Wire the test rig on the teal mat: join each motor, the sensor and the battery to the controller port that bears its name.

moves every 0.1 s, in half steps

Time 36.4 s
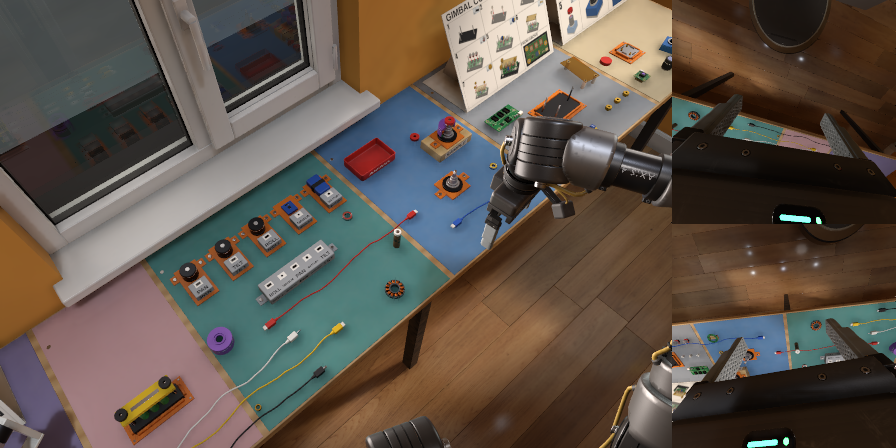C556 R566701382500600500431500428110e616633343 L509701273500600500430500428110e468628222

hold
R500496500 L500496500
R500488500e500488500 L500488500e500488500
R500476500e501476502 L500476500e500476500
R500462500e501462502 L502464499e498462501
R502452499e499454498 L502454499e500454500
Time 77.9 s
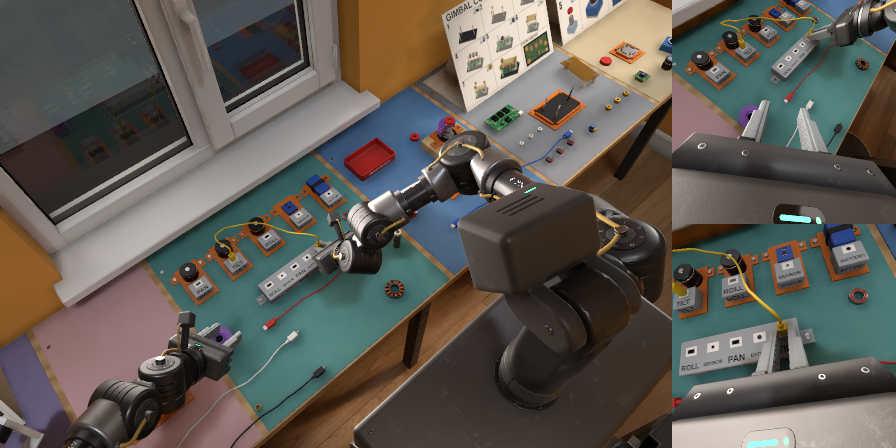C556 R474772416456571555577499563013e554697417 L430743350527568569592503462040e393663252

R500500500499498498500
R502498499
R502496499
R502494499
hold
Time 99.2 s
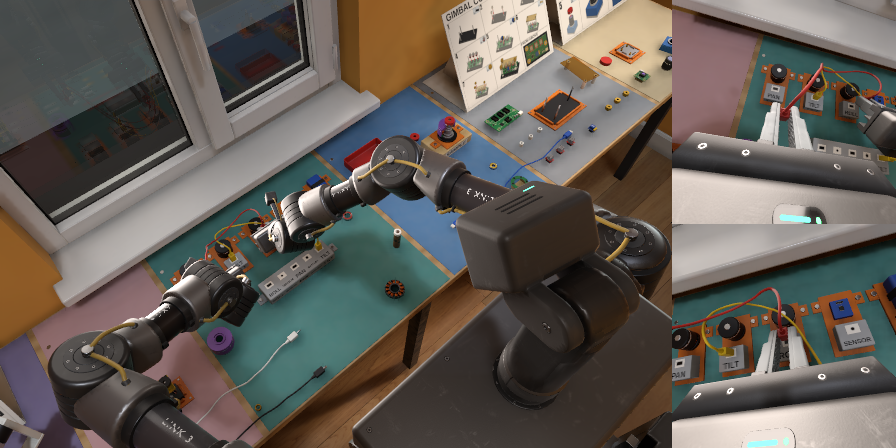C556 R438767428454569556577500563013e520680399 L415749382455570556577499563013e407668303

hold
R500500500
hold
L500500500
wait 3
R500502497
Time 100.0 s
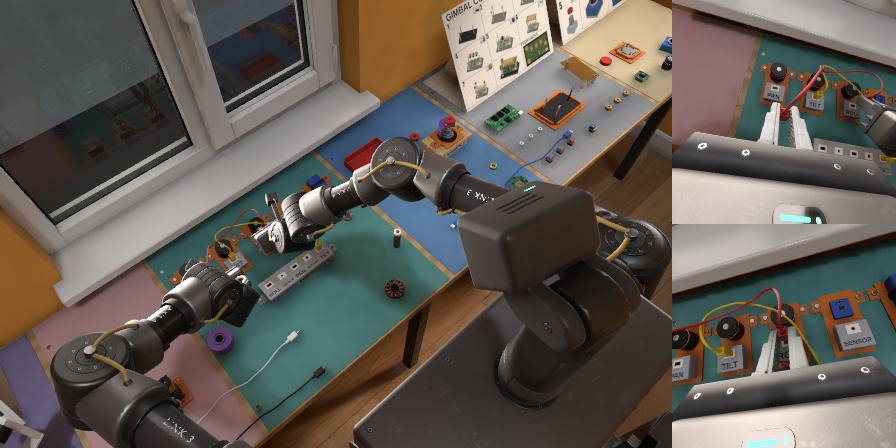C556 R438767428454569556577500563013e520680399 L415750382455570556577499563013e407669302

R500506497
R500510497
R502512499
R503512497
R502510499
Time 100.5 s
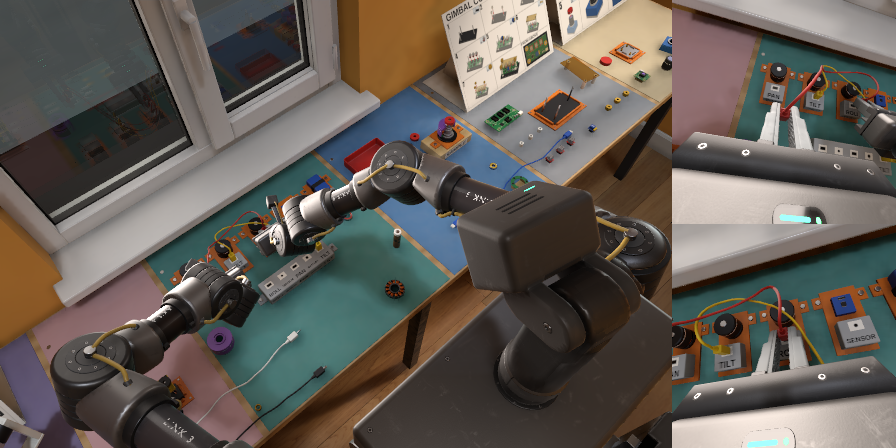C556 R438770428454569556577500563013e520682399 L415750382455570556577499563013e407669302

R500510500
R500512500
R502512499
R500516500
R500520500e506520498
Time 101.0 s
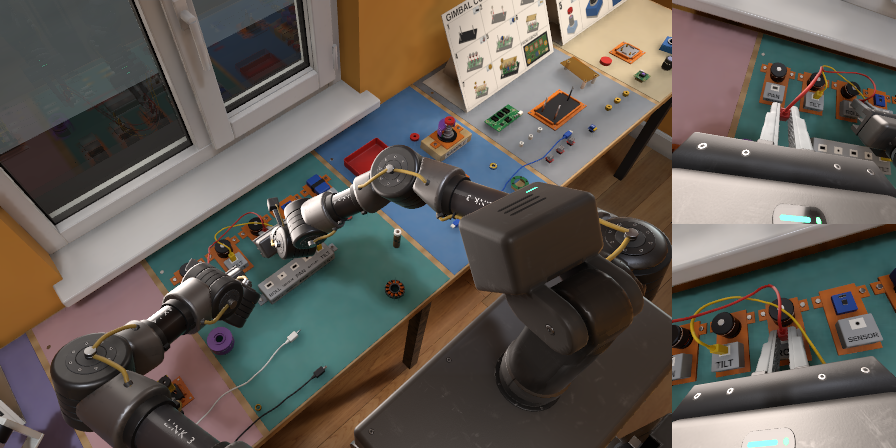C556 R438771428454568557578500563013e519683398 L415750382455570556578499563013e407669303

R500524500e506524498
R500526500e506524498
R500528500
R498502501500500500500 L498502501
R500502500499500498500
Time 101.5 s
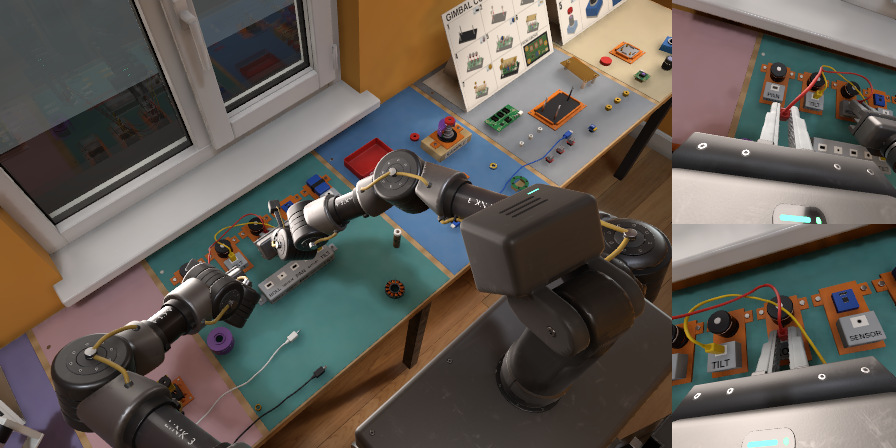C556 R439773428454567558578500563013e521686398 L416750382455569556578500563013e407669302

hold
hold
hold
hold
R499500498497498500500
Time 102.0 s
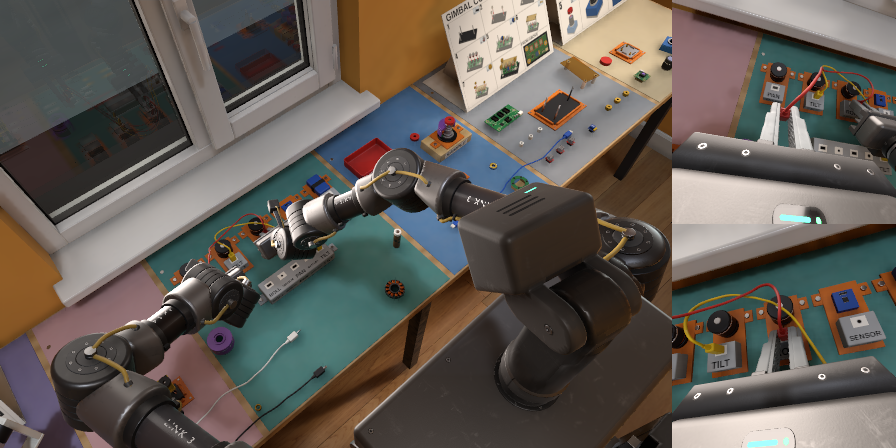C556 R439773428454568557578499563013e521686398 L415750382455570556577500563013e407669302

R499498498
hold
R499498498500500500500
hold
hold
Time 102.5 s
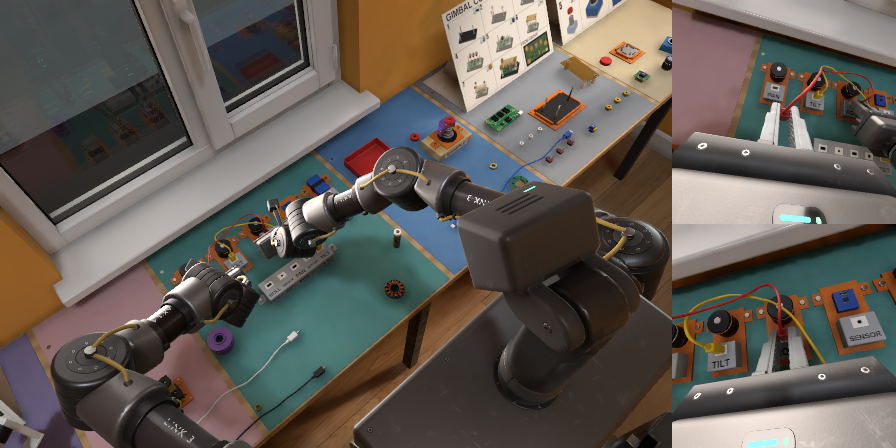C556 R438773428454569556577500563013e521686398 L415750382455570556577500563013e407669302

R499498498500500500510
R499498498500500500509
hold
hold
hold
hold
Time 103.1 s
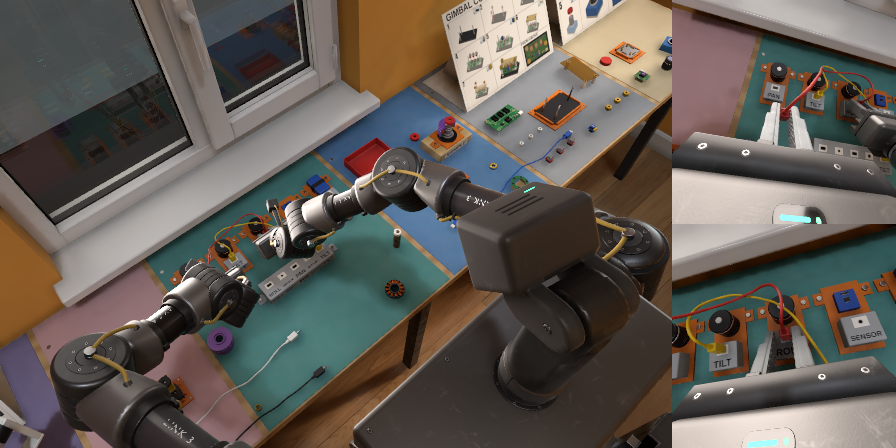C556 R438772428454569556577500563022e520686398 L415750382455570556577499563013e407669302

R504494499
R509486492
R517470483500498500500
R527452476500496500500
R540436476500490500500
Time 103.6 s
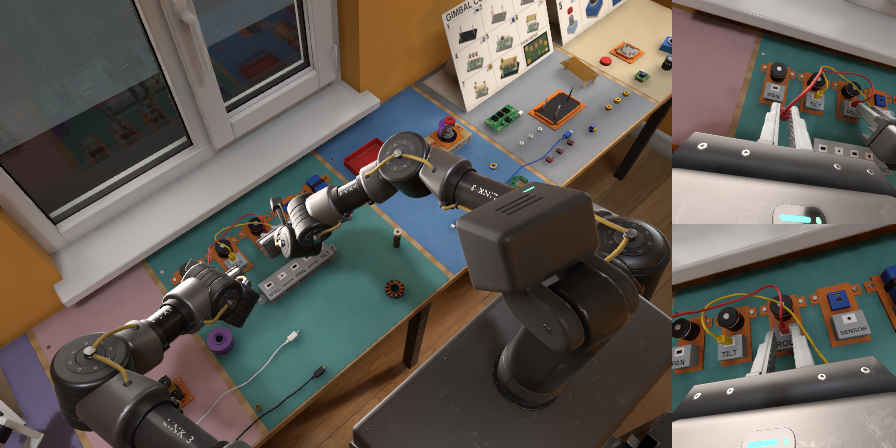C556 R441767425454569556577500564022e523681403 L415751382455570556578499563013e407669302

R552422479500482500500e549422561
R562414484500476500518
R568412489499470498500
R575420494499466498500
R579432496499462498500 L503498500
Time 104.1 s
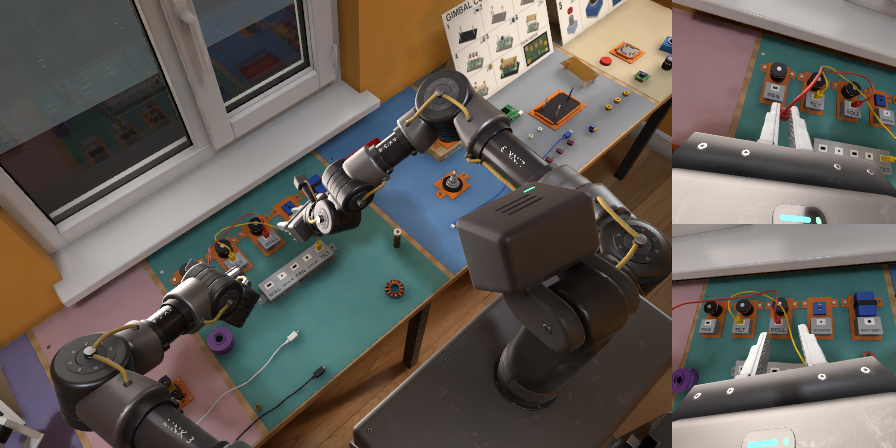C556 R456747421443569545561499579040e540661419 L415750382455570556578499563013e407669302

R587454497499460498500e630460560 L512500506
R592476500499460498500e643492554 L527500512
R599492502500460500500e658520547 L549504522
R602502503500458500500e663530533 L572504532
R607508502498456501500 L587510541
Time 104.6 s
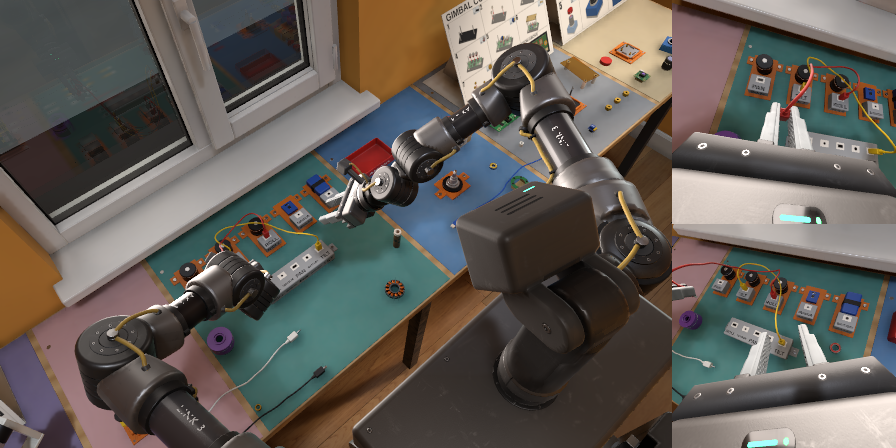C556 R479741421432570524532499595040e575658431 L424751386455570556578499563013e412671310

R607508502498456501500e655524504 L589514541
R607508502500458500500e642522491 L579530534
R605508500500458500500 L561544525501498502500
R602510500499460498500 L537556517
R592508500499462498500 L518560506
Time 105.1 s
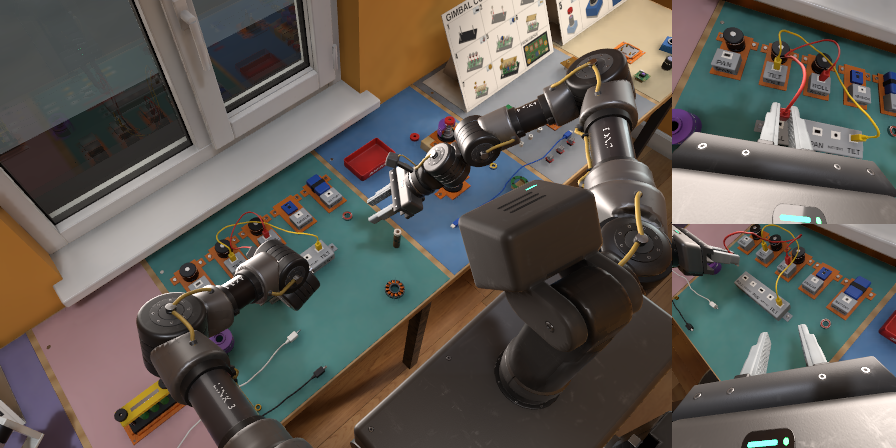C556 R507743421429570496494499600040e609662429 L442761394454569555577500564013e427680323

R574506500499470498500e569502481 L503548500
R551504500500478500500e553506483 L500534497
R530504499500488500500e528508490 L500516500
Re512502496
R503500500
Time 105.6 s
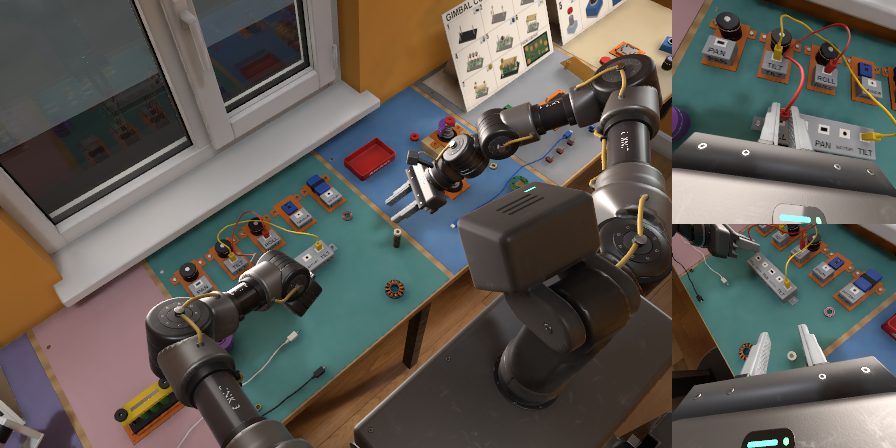C556 R517744421430570487480499598040e620663426 L442767394454569556577500564013e428685323

hold
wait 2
L499500498
L499504498
L499508498
L500512497
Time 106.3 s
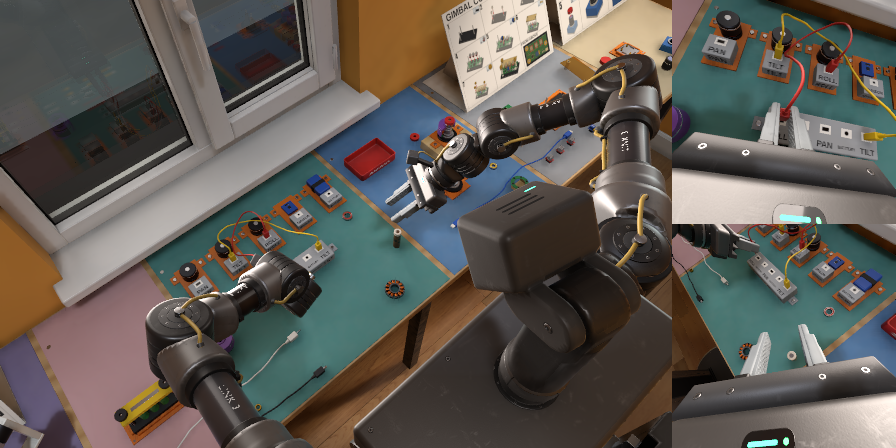C556 R517744421430570487481499598040e620663426 L442768394454569556577500564013e428685323

L502512499
L500512500
L500512500
L499512498
L500512500
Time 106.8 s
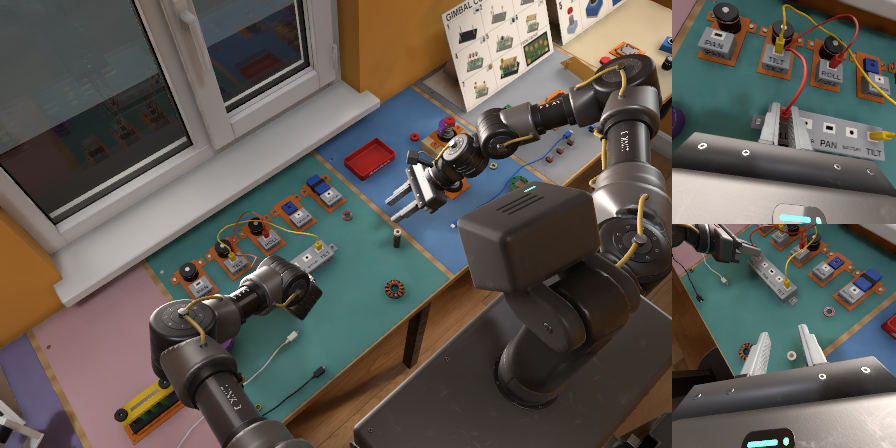C556 R517744421430570487481499598040e620663426 L442771394454569556577500564013e429686323

L499512498
L500516500
L500520500
L499522498
L499524498
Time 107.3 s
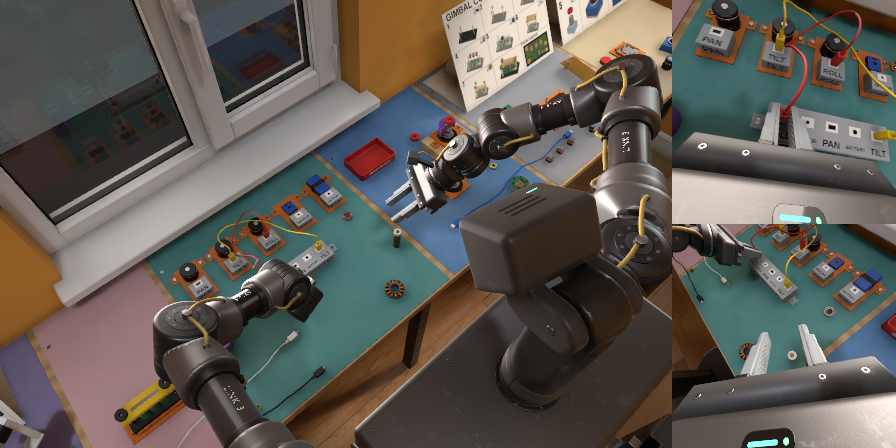C556 R517744421430570487481499598040e620663426 L442773394454568556577500564013e429687323

L499522498
L499528498
L499532498
L498504501497500497500
hold
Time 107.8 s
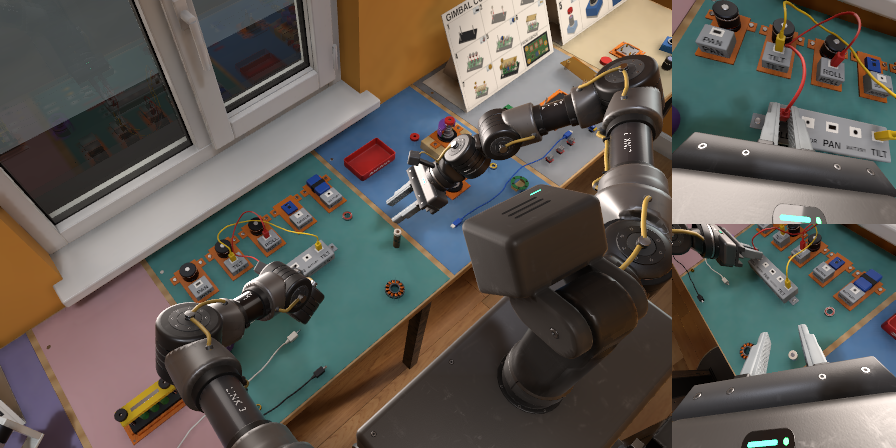C556 R517744421430570487481499598040e620663426 L442773394453567557577499564013e430688323

hold
hold
hold
hold
L499502498496500498500
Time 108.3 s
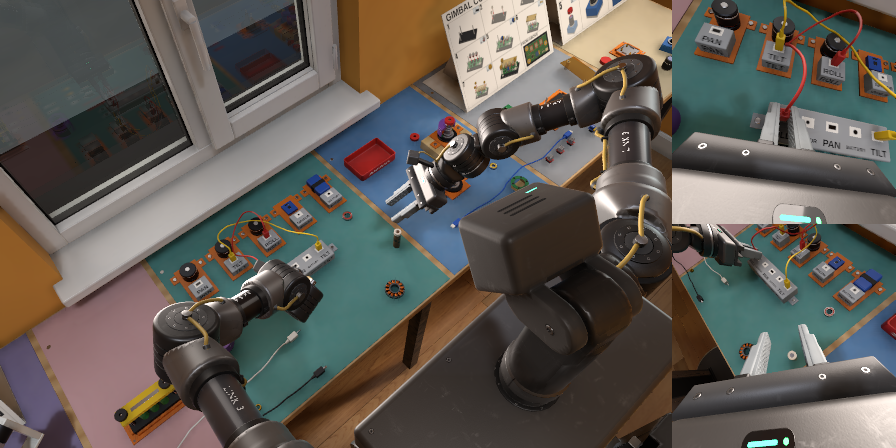C556 R517744421430570487481499598040e620663426 L442773394454568556577500564013e429688323

L499500498
hold
hold
L499498498500500500510
L500498500500500500509
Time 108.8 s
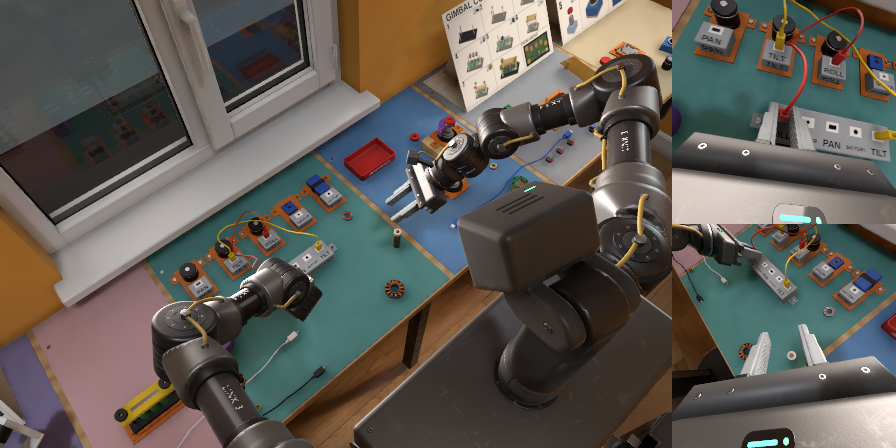C556 R517744421430570487481499598040e620663426 L442773394454570555577500564023e429687323

hold
L500500500
L500500497
L505492493
L510480487
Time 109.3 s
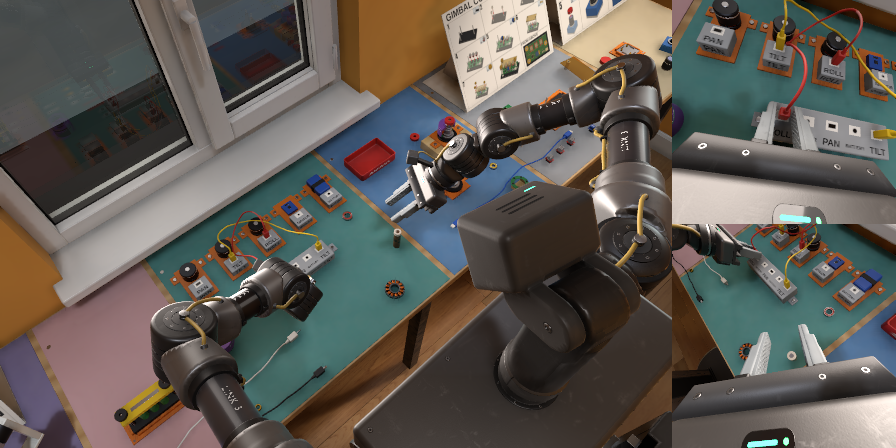C556 R517744421430570487481499598040e620663426 L442771393454570555577500564022e429687322

L517464476500498497500
L522452467499496493500
L526448462499490486500
L521448460499486480500e492480499
L516452459498480476500e493454511
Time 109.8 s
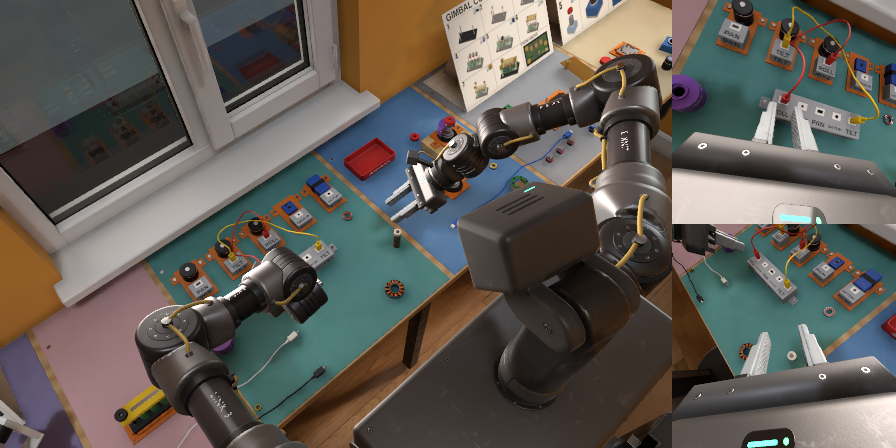C556 R517744421430570487481499598040e620663426 L448760385459574553572491569022e426686320

L511456460497476471508e490432513
L511462463497474467500e484428505
L511468466497474467500e480426501
L509476470495476465500e478430492
L507486474495476465500e475444484
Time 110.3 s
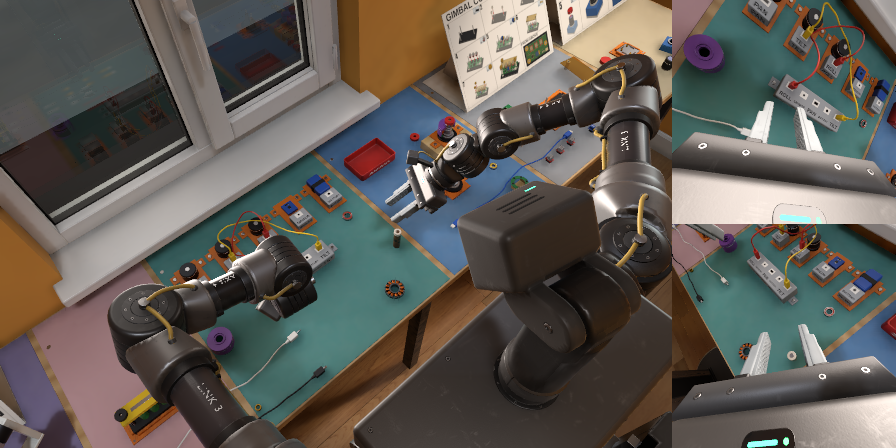C556 R517744421430570487481499598040e620663426 L450752376471585544552476582030e422669321

L507496479497476464500e474466474
L506502482497474464500e469490468
L507504484498474466500e468510464
L507502484498476466500e470518460
L507504484498476466500e468522457
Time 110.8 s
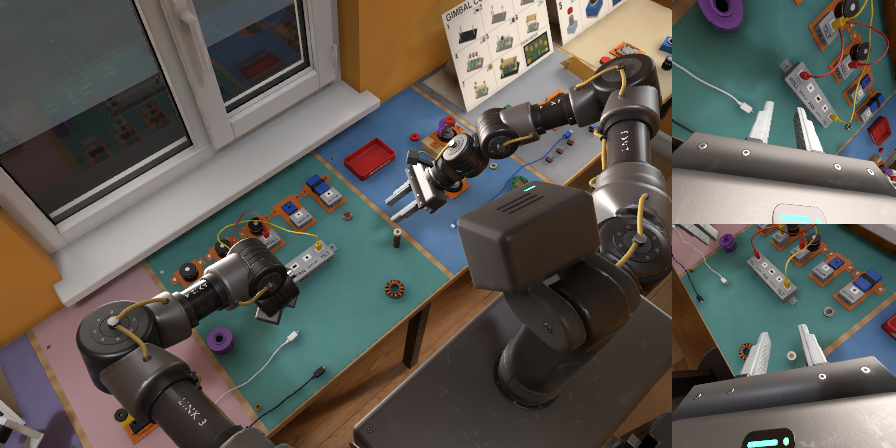C556 R517744421430570487481499598040e620662426 L452752372489592537524466591030e414667313

L506504485497476464500e467526452
L507504487498476466500e471528454
L507502487498476466500e474528454
L507502487498476466500e474520454
L507502487498476466500e476522455
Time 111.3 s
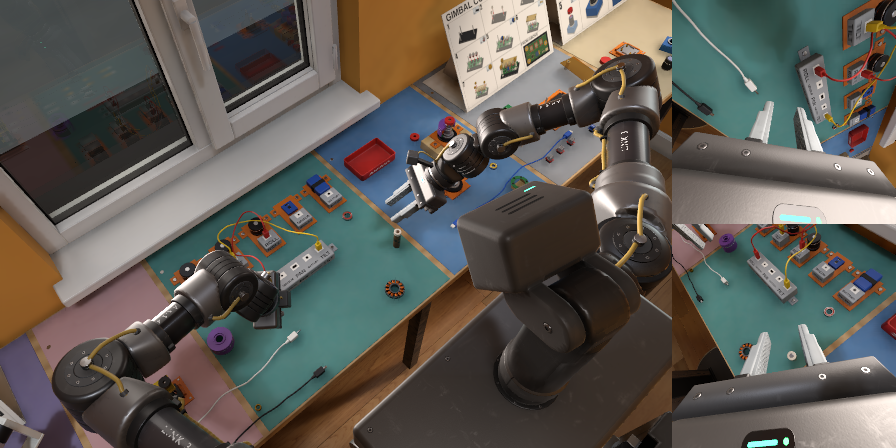C556 R517744421430570487481499598040e620663426 L454753369509593536494465593030e407673302

L507500487498476466500
L507500487497476467500
L507500487498476466500
L507502487498476466500
L507500487498476466500
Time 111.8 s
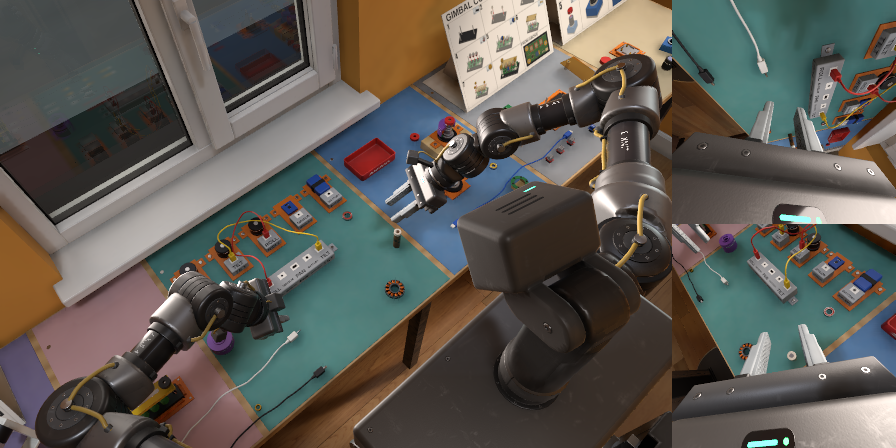C556 R517744421430570487481499598040e620663426 L456753365528588538465473590030e403679290

L506498488498476466500
L506500488498476466500
L506500488499476467500
L504498489499476467500
L506500488498478466500
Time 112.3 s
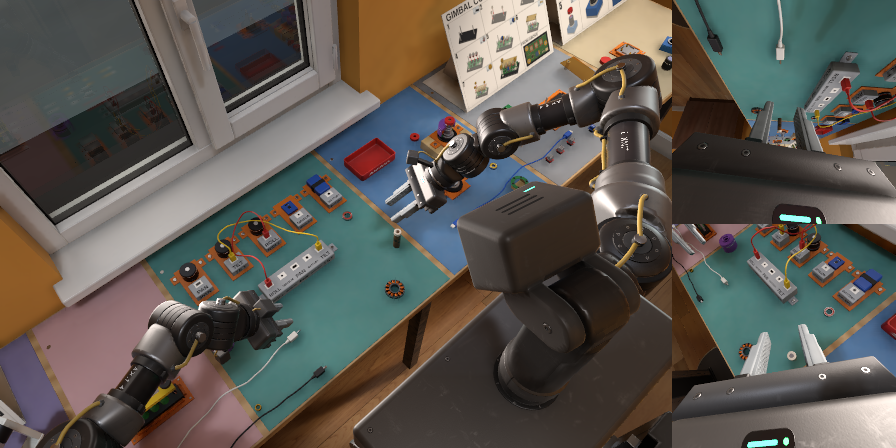C556 R517744421430570487481499598040e620663426 L457753363544579544441488580030e400686278

L504510489499480470500
L504526492498482476500
L503542495499486483500
L502552496500492487500
L500550497
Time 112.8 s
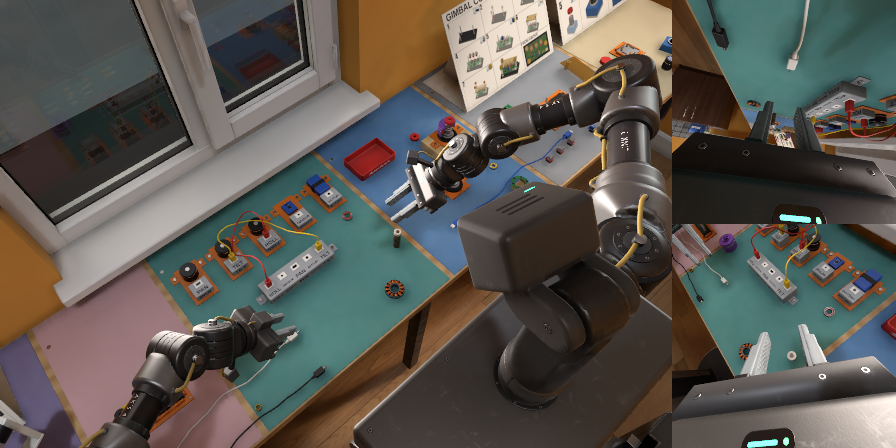C556 R517744421430570487481499598040e620663426 L458760361551571549431499573030e402695270

L500538500
L500520500
hold
hold
L502506499500498500500
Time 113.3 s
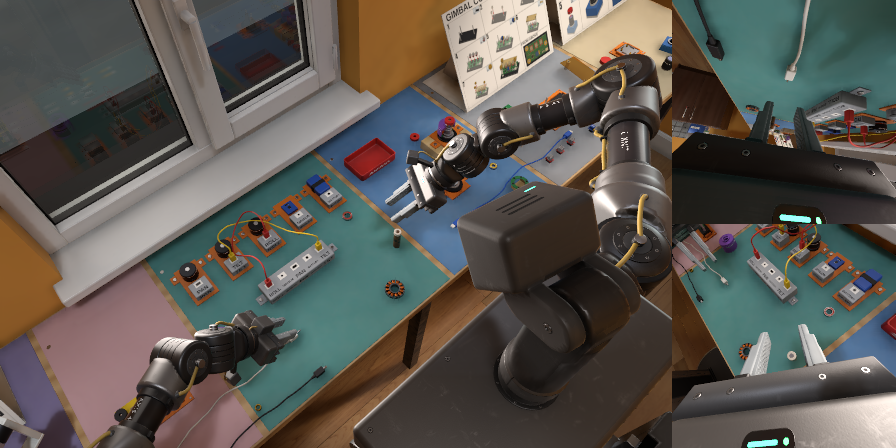C556 R517744421430570487481499598040e620663426 L458765361551571549431500573030e403698270

L500516500
L499530498
L499540498e508514507
L499550498497498500500
L499550498
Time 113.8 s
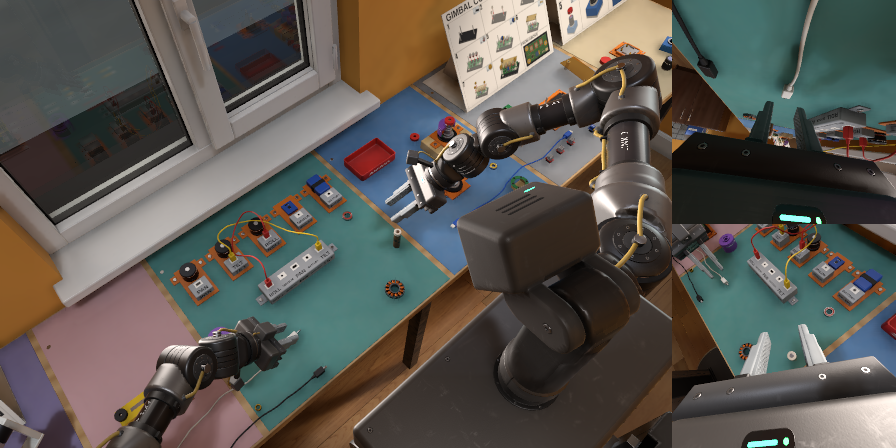C556 R517744421430570487481499598040e620663426 L457774361551571549430501572030e405701271

L500544500
L500532500
L500518500
L499510498
hold
